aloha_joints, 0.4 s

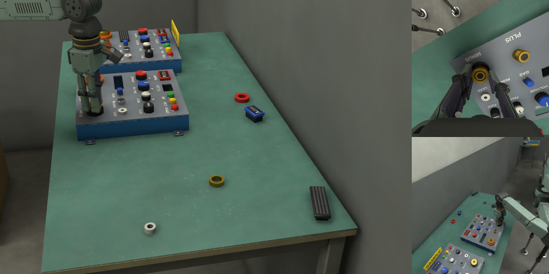R joints -86 94 75 134 76 97 -6, 541 104 83, 0 0 -100, 70 71 0, 32. Torso joints 619. Base. Camera 220 -1000 664, 43 74 -52, 87 -50 1
[-1.499, 1.648, 1.310, 2.346, 1.333, 1.698, -0.098, 0.26, 0.619, 0.000, 0.000, 0.000]

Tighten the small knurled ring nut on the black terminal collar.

[-1.504, 1.650, 1.309, 2.345, 1.327, 1.696, 0.766, 0.01, 0.618, 0.000, 0.000, 0.000]
